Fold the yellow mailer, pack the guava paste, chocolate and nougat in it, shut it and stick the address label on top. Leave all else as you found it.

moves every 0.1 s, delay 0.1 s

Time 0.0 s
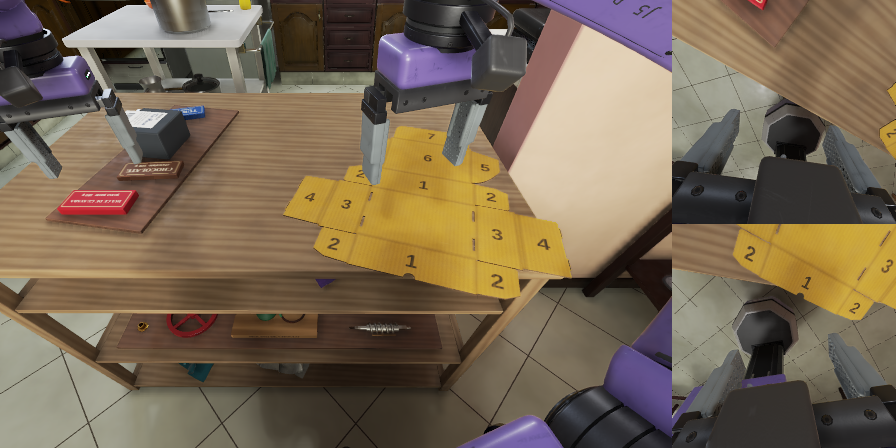C547 R522554323500600500594500533094e596530297 L415566341500600500594500533094e426519258 E481547

hold
R500498500 L500498500
R500494500e500494500 L500494500e500494500
R500487500e500487500 L500487500e500487500
R500479500e500479500 L500479500e500479500
R500472499e500473499 L500472500e500474500
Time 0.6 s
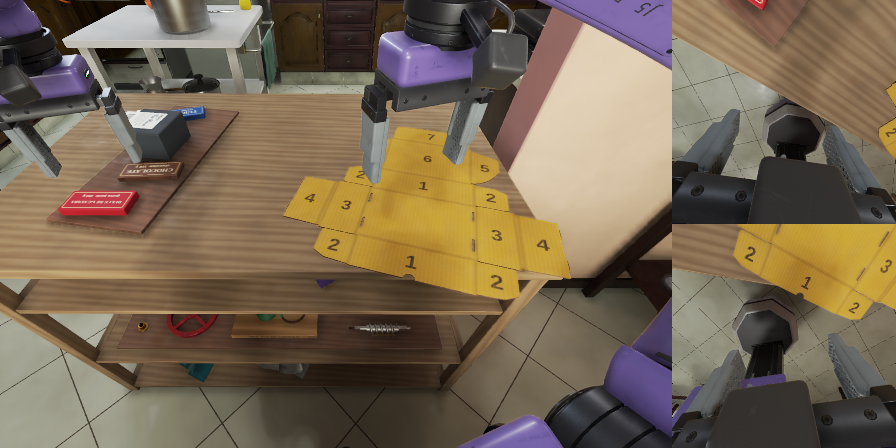C547 R522554323500600500594500533094e596530297 L415566341500600500594500533094e426519258 E481547

R500466499e498469498 L500466500e500472501
R500467499e499469499 L500467500e500471500
R500467500e499469499 L500467499e500471500
R500470500e499470499 L500470500e500471500
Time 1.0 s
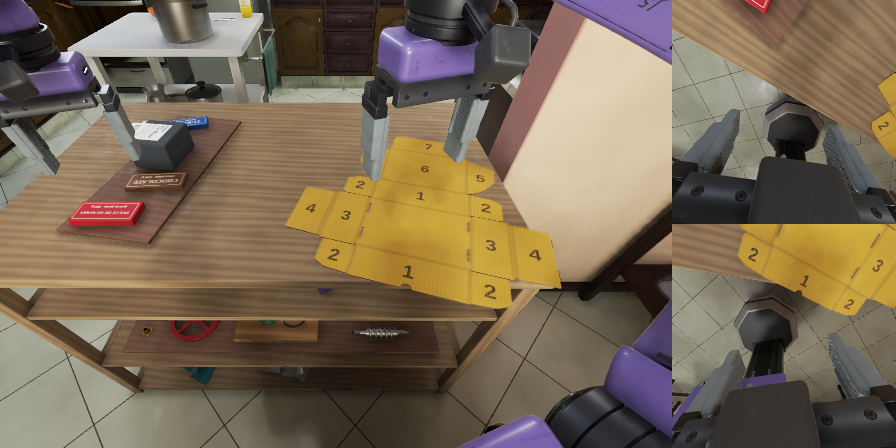C547 R522553323500600500594500533094e595530296 L415565341500600500594500533094e426519258 E481547

R500470500e499470499 L500470500e500471500
R500472500e500472500 L500472500e500471500
R500472500e500472500 L500472500e500471500
R500472500e500472501 L500472500e500471500
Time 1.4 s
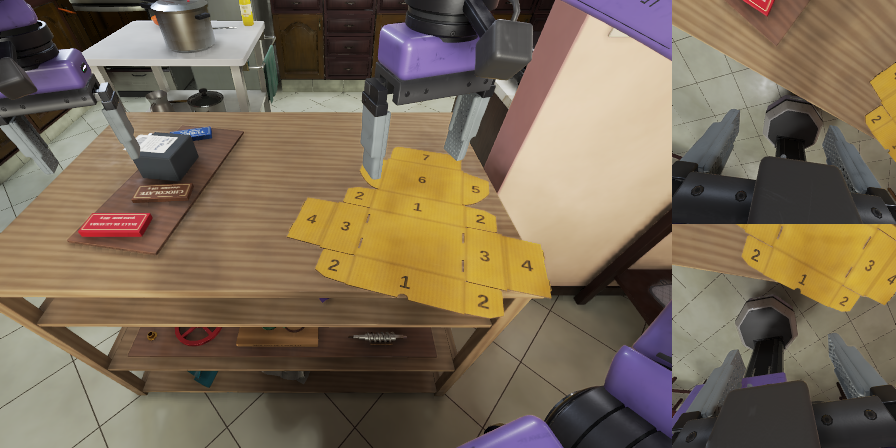C547 R522552323500600500594500533094e595529296 L415564341500600500594500533094e426519258 E481547

R500472500e500472500 L500472500e500471500
R500471500e500471500 L500471500e500471500
R500471500e500471500 L500471500e500471500
R500471500e500471500 L500471500e500471500
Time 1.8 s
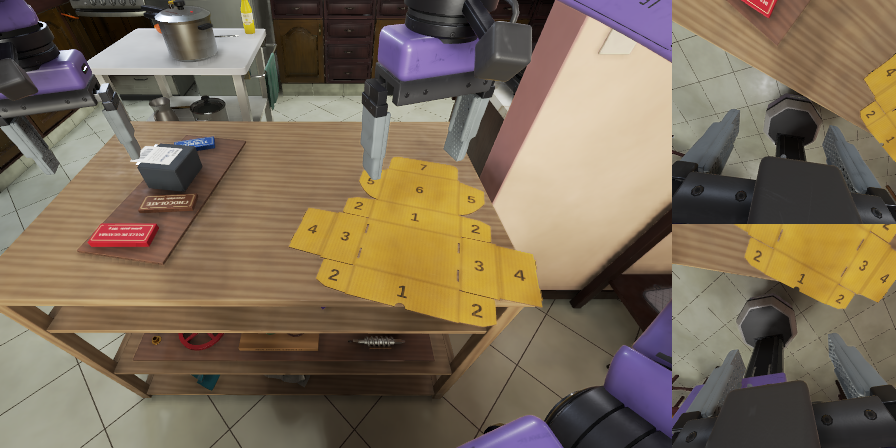C547 R522552323500600500594500533094e595529296 L415565341500600500594500533094e426519258 E481547

R500471500e500471500 L500471500e500471500
R500472500e500472500 L500472499e500471500
R500475500e501474501 L500475499e500471499
R500481500e502478502 L500481500e500473499
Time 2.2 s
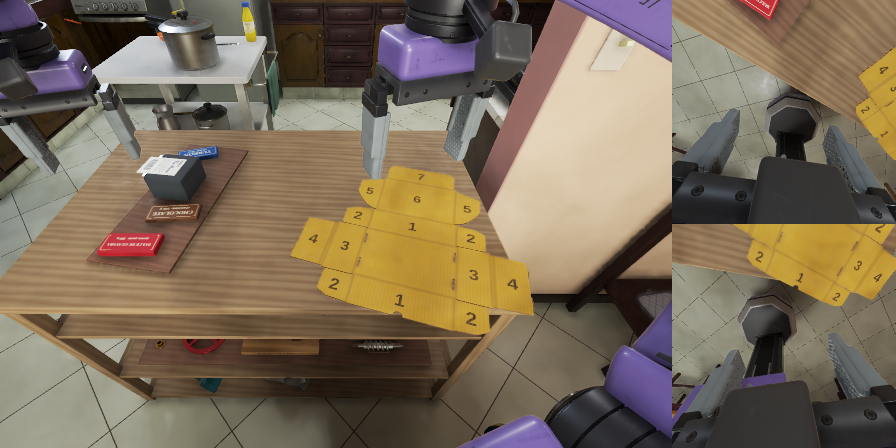C547 R522552323500600500594500533094e595529296 L415565341500600500594500533094e426519258 E481547

R500488499 L500488500
hold
R500498500
hold
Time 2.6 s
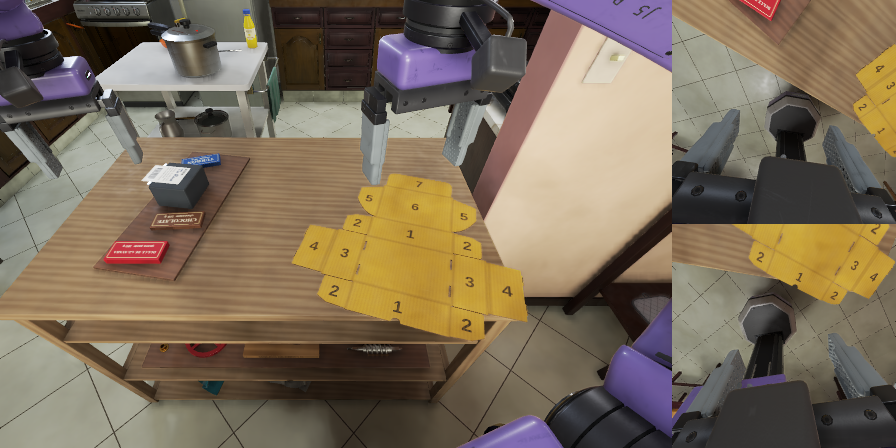C547 R522554323500600500594500533094e596530297 L415567341500600500594500533094e426519258 E481547

hold
hold
hold
B501500493
B504500478
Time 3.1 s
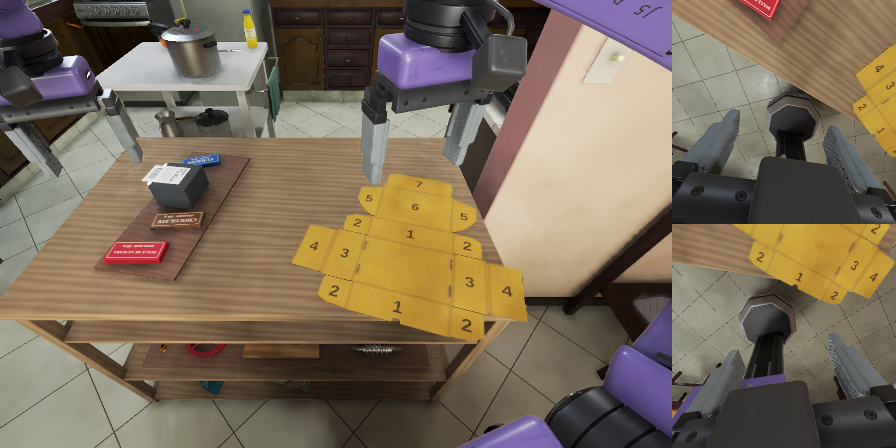C547 R522554323500600500594500533094e596530297 L415566341500600500594500533094e426519258 E481547

B508500460
L502500502 B511499445
R503501502 L503500503 B513499435
L503500502 B514499431
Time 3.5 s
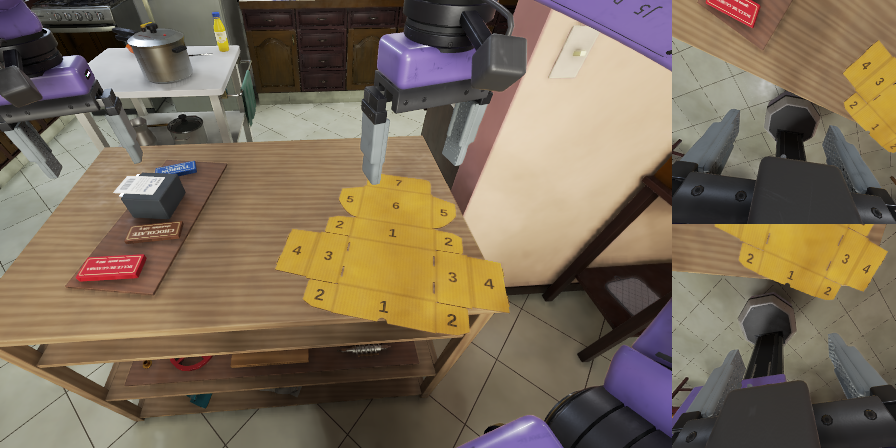C547 R522554323500600500594500533094e596530297 L416566341500600500594500533094e426519259 E481547

B514499434
B512499441
B509500454
B506500471
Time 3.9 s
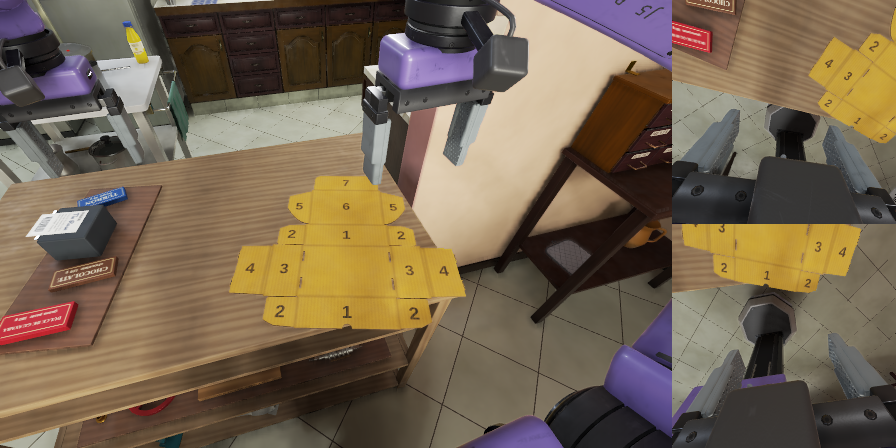C547 R523554323500600500594500533094e596530296 L416566341500600500594500533094e426519258 E481547

L498499498 B503500488
R498499499 L497500498
L497500498
hold
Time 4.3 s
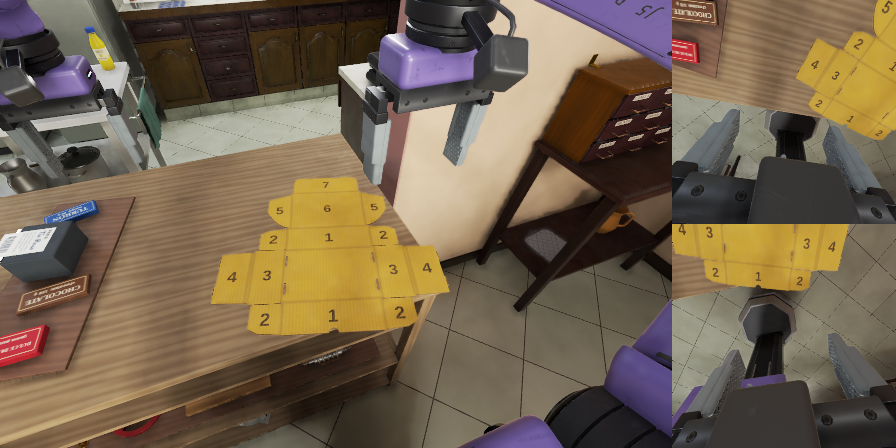C547 R522554323500600500594500533094e596530296 L416566341500600500594500533094e426519258 E481547

hold
hold
E503501
E521508
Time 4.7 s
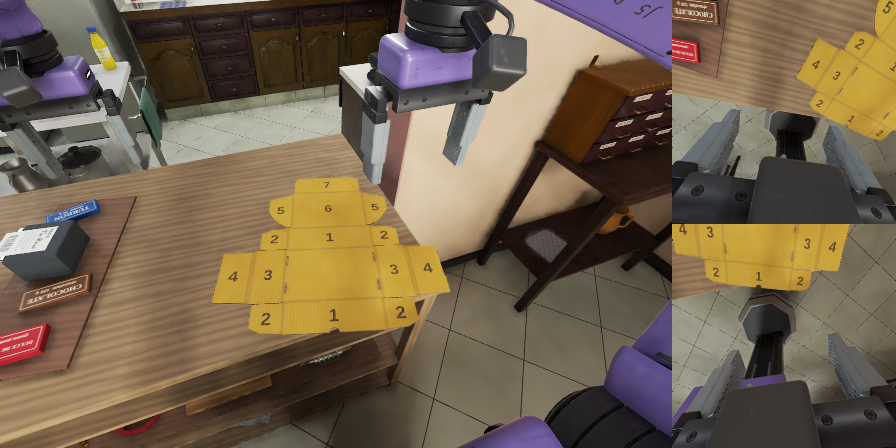C547 R522554323500600500594500533094e596530296 L415566341500600500594500533094e426519258 E481547

E550519
E576528
E584532
E569526
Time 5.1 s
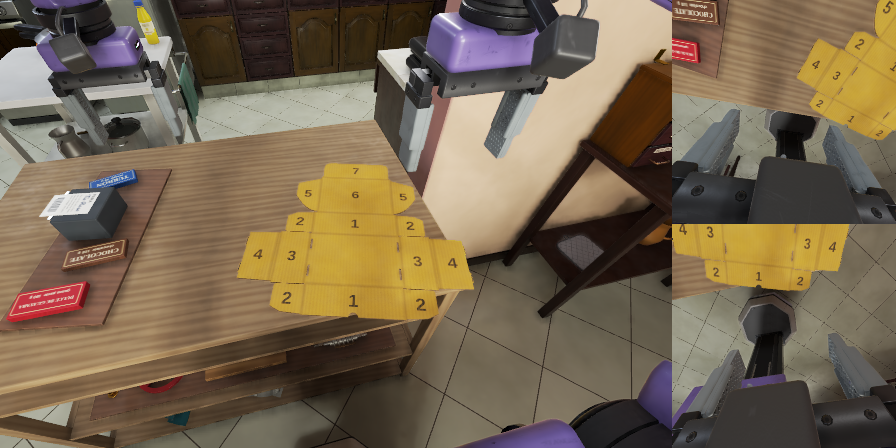C550 R536553319500600500598500518094e605529282 L433565354500600500598500518094e431518270 E490550

hold
hold
hold
hold
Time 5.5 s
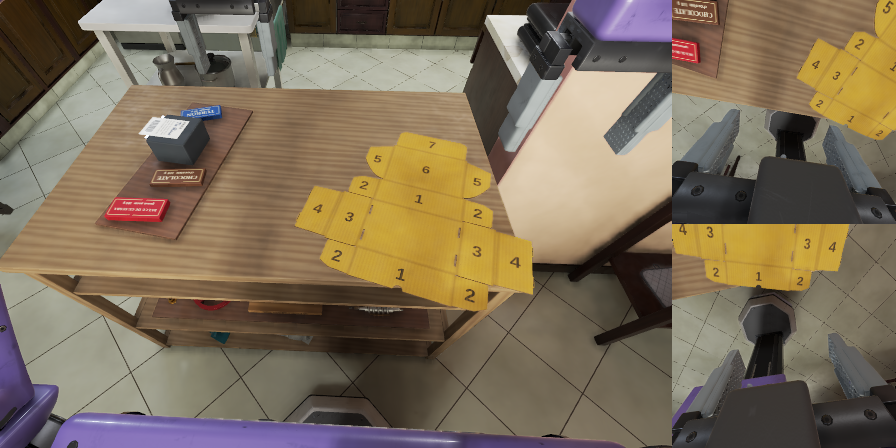C555 R556551310500600500600500495094e614528257 L464564367500600500600500495094e442516286 E503555

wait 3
R500501500
R501504502
R502510505500501501500
R504518510499502501500
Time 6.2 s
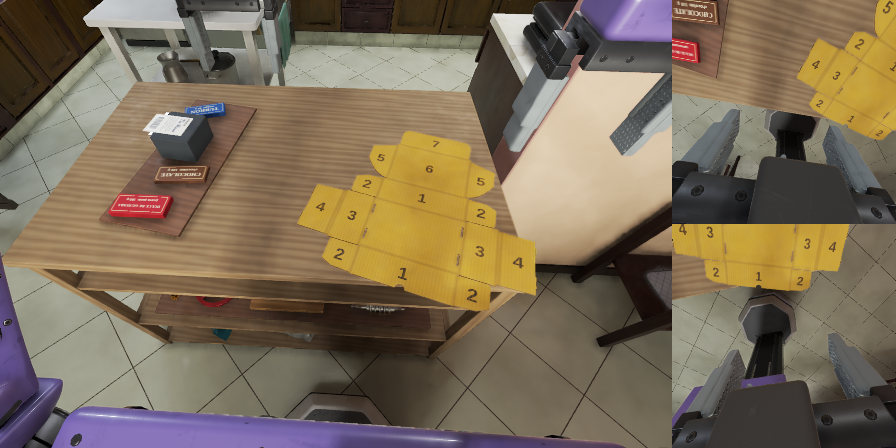C555 R556552310500600500600500494094e614528257 L465564367500600500600500494094e442516287 E503555

R506528514499503502500e510520511
R509538518499503502500e514527514
R511548521500504503500e517535515
R513556522500505503500e519539512
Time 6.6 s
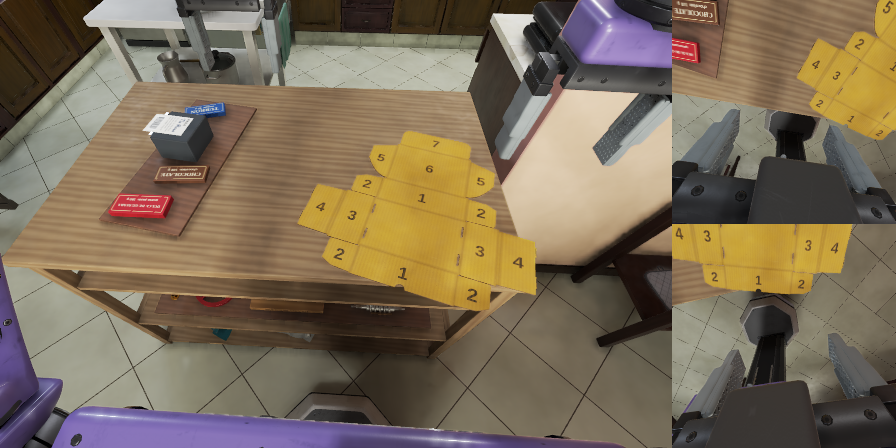C555 R558559313498600499600502492094e617533260 L465563367500600500600500494094e442516287 E503555

R515564522501507504500e520545509
R517569520502508504500e521549504
R519574518503509503500e522552498
R521577515504509503500e521553492
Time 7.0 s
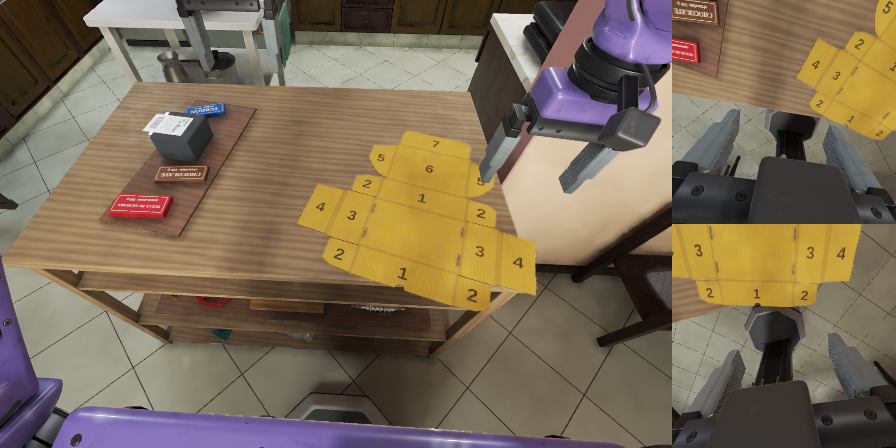C555 R562578320495600500599505485094e623546263 L465564367500600500600500494094e442516286 E503555

R523579511506510502500e519550485
R525578506507510500500e518547478
R527575501508509498500e516542473
R529570496508508497500e514536469
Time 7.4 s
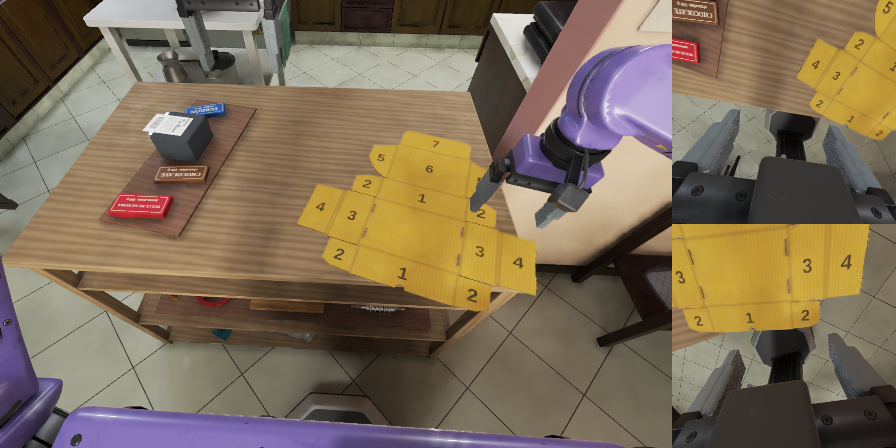C555 R569603324492600505596509475094e629562260 L465564367500600500600500494094e442516286 E503555

R529564493508507496500e512528466
R529557489508506495500e509522465 Le500501500
R528550487508504493500e507514466
R526542486507503493500e504509468
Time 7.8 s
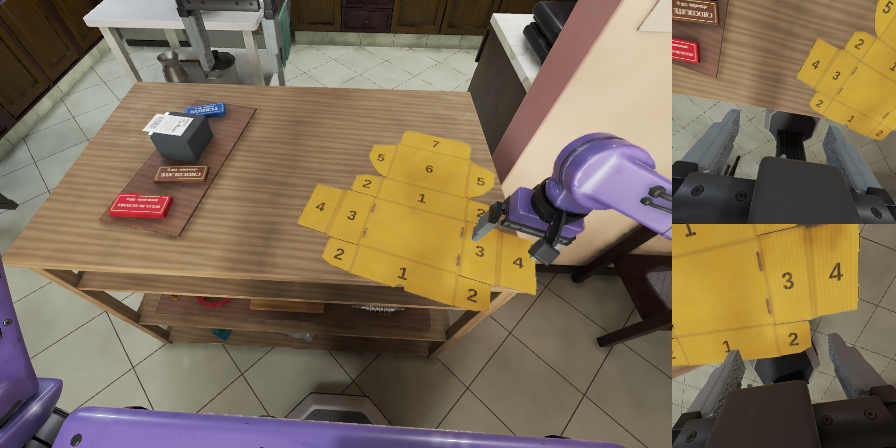C555 R578624323497599514594508468094e633572250 L465563367500600500600500494094e442516287 E503555

R523534486506501493500e504504472
R520527487505500493500
R516521488504500494500
R512515491504500495500
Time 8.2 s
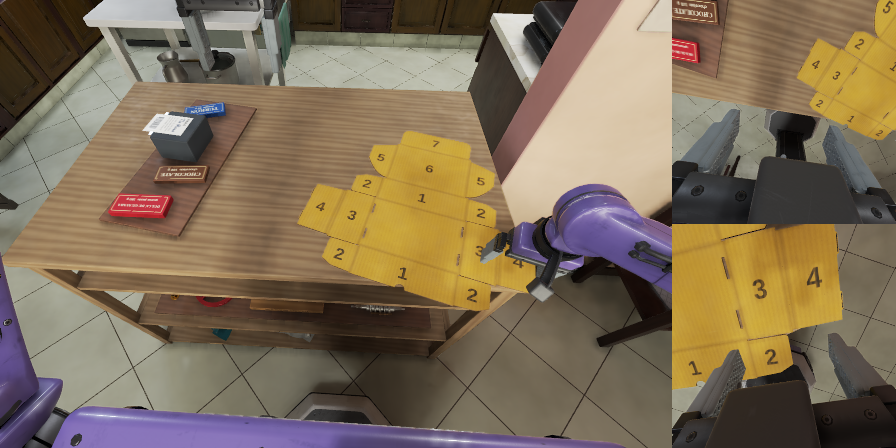C555 R586637319504598521594503466094e634574241 L465563367500600500600500494094e442516287 E503555

R508509494
R504504497
hold
hold
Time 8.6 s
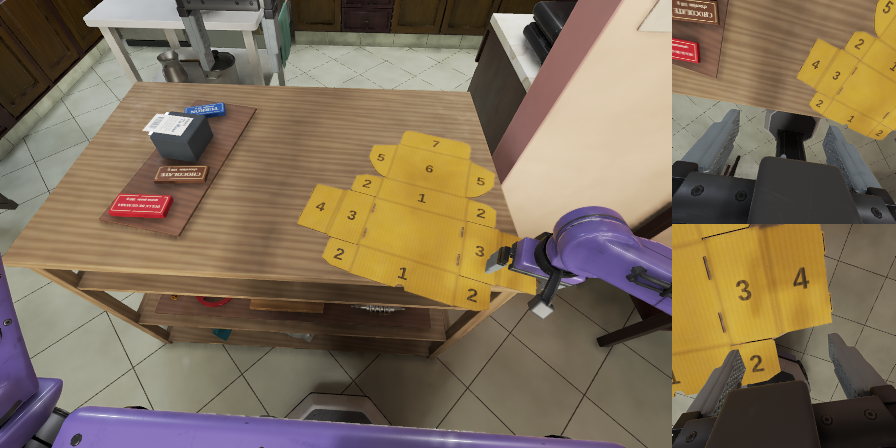C555 R589640316508597524594500466094e634574237 L465563367500600500600500494094e442516287 E503555

hold
L500501500
L500508499498501501500
L502521497495502502500e498506508
R500500500 L504540495492503505500e495512515
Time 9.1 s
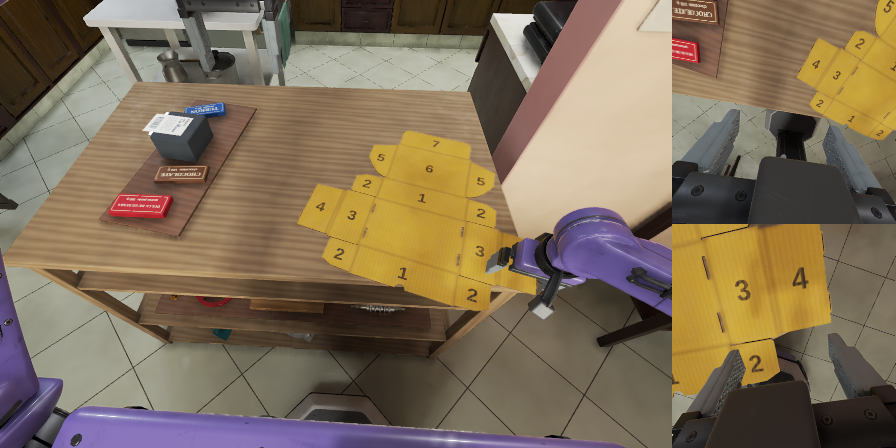C555 R589641316509597525594500466094e634574236 L465564367500600499600500494094e442516287 E503555

L506558491488505507500e492519521
L508575486486507509500e491526527
L511587480484510510500e489535532
L515595473484513510500e487542535
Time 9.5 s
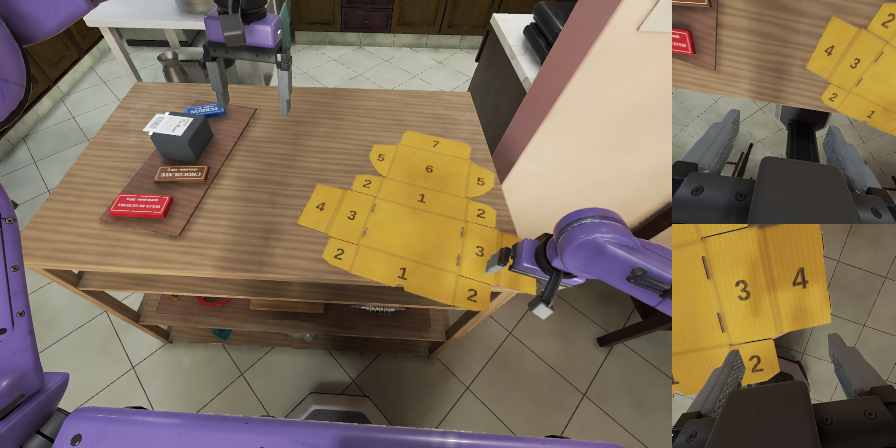C555 R590641316509597524594500466094e634574236 L467583364491599487599507488094e440521292 E503555

L519598467485517509500e484550536
L523597463488519507500e482557535
L528591461492521504500e480563532
L532582462497520500500e478568528
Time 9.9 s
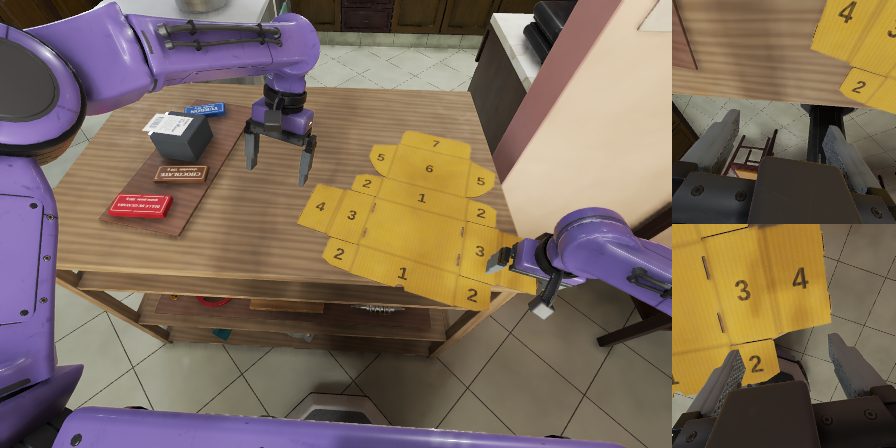C555 R589640316509597524594500466094e634574236 L472614354478594474594513468094e436536303 E503555

L535571465503519496500e475571522
L537559471508515492500e473573515
L538545480513511488500e473572508
Re500500499 L535532490516506485500e472571501
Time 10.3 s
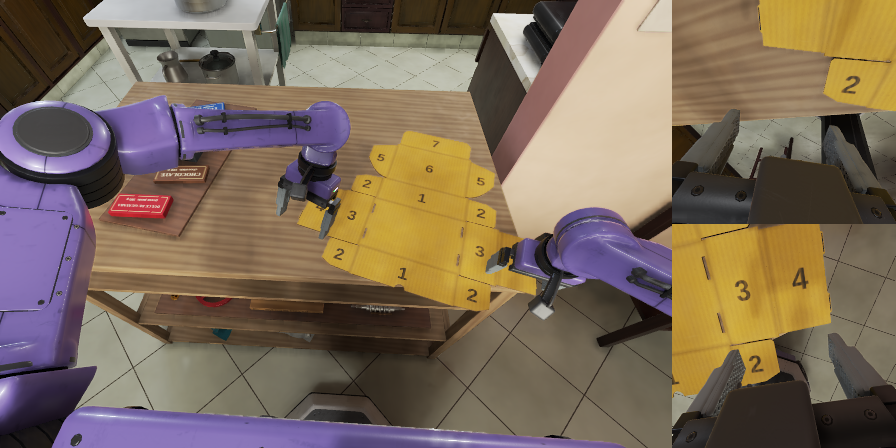C555 R589641316509597525594500466094e634574236 L484637343476595480586511450094e429558311 E503555

L531520500519501483500e473567495
L523510508520496482500e473562490
L515502515521492483500e474556486
L507496519520490485500e476548484
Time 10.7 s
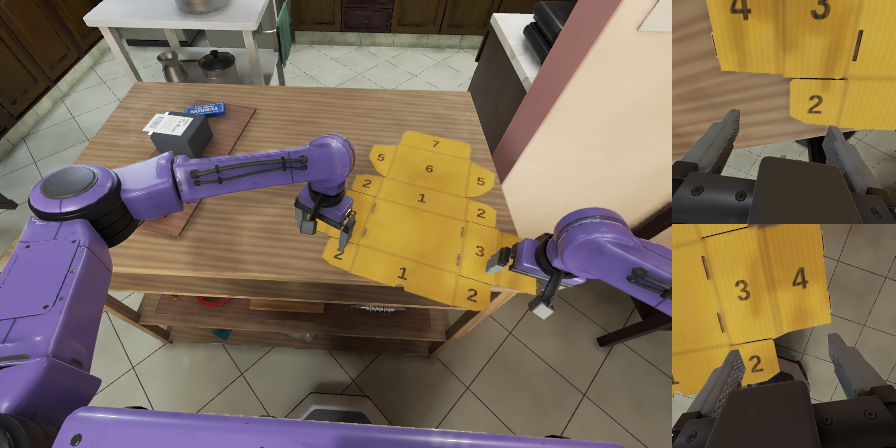C555 R589641316508597524594500466094e634574236 L493644342493600500587506451094e421579311 E503555

L501493520518489487500e479541483
L496492519515489489500e483531485
L494493516512490492500e487524487
L495495512508493495500e491516491
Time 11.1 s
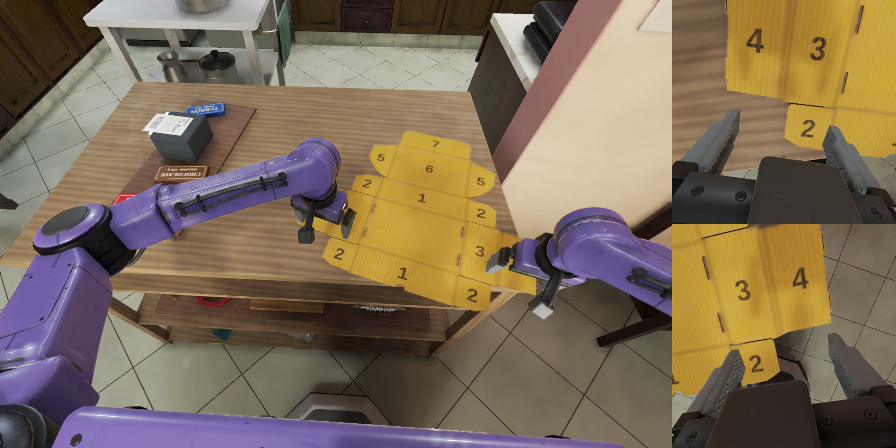C555 R590641316509597525594500466094e634574236 L494642348506598518592501462094e414593306 E503555

L496497507505496497500e496509495
Le498503498
hold
hold
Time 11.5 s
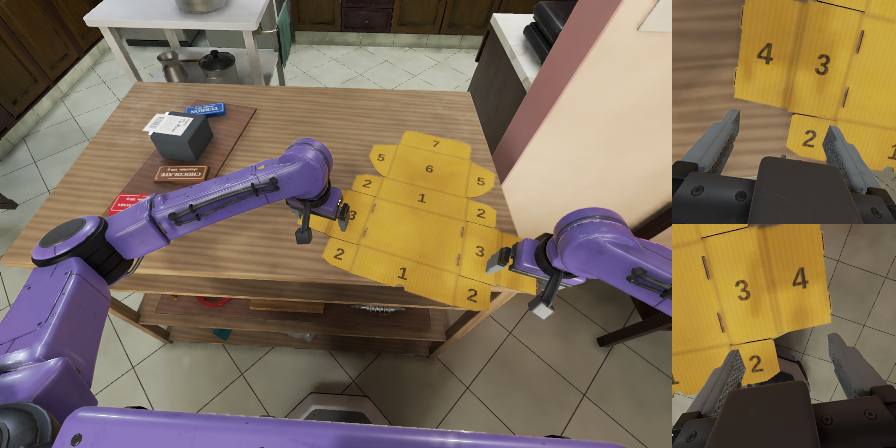C555 R590641316509597524594500466094e634574236 L493641351509597524594500467094e411597304 E503555

R500508500500499500460 L500507500500500500460
R500515500500499500460 L500515500500500500460
R500522500500500500460 L500522500500500500460e501512496
R500524500500500500460 L500524500500500500460e501513495
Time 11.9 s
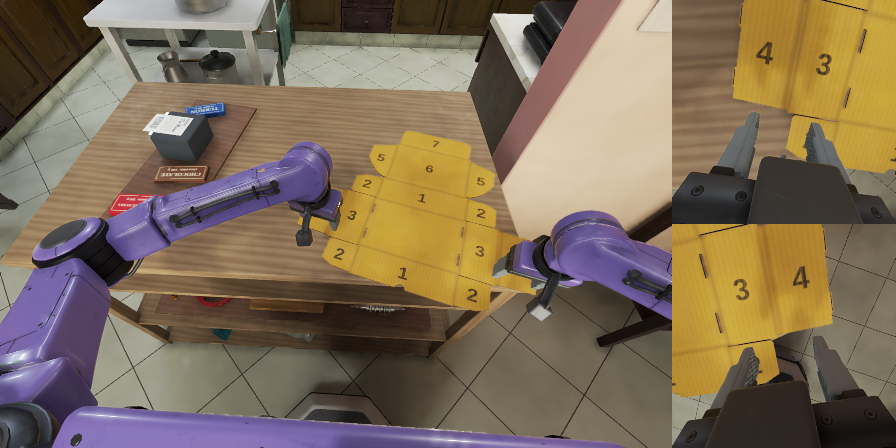C555 R590643316508597525594500467053e634575237 L493643351509597524594500467052e411598304 E503555

R499525500500500500460 L500525500500500500460e502514495
R499524500500500500476 L499525501e501512495
R499525500 L499525500e501511495
R499524500 L500524500e501510495
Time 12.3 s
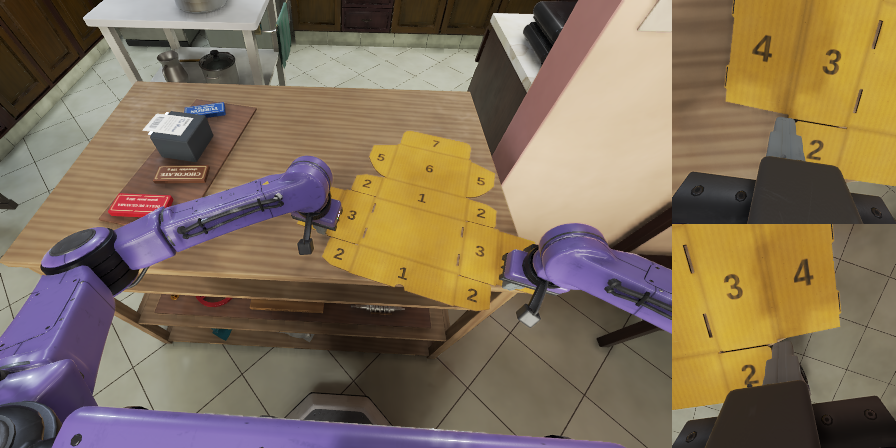C555 R589651316509597524594500467000e634576239 L492651351509597524594500467000e412602302 E503555

R500521500 L500523500e502510496
R499516500 L501521500
L501514500
hold
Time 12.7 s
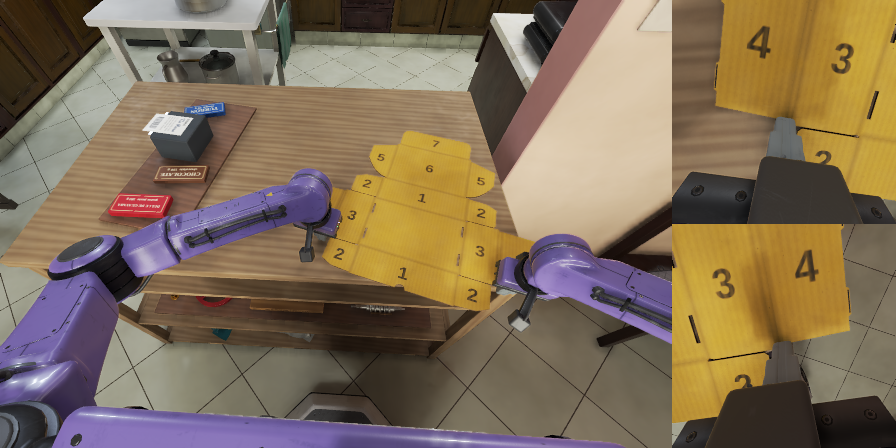C555 R589657317509597524594500467000e634577241 L493658351509597525594500467000e412605301 E503555

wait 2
R500501501
hold
R499500501 L501505499
R498500502 L503501499
